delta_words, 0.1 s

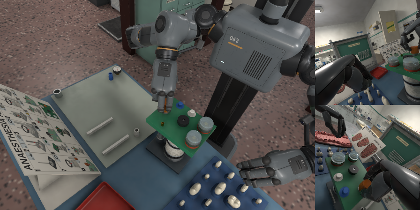R 64 473 395, 6 100 -2, -20 -1 -98, 23, tips 17 24 124, 25 64 125, 6 64 124, -14 43 56. L 260 487 202, -55 82 15, 77 44 46, 0, tips 15 -38 123, 24 -49 124, 6 -50 124, -13 -51 121. Base. Camera 723, 6 77 63, 100 -7 0

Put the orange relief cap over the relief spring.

R down 2 close 15t502517496i499489497m500495498r500500500 L right 0t500497500i500497500m500500499r499499500 B500500500
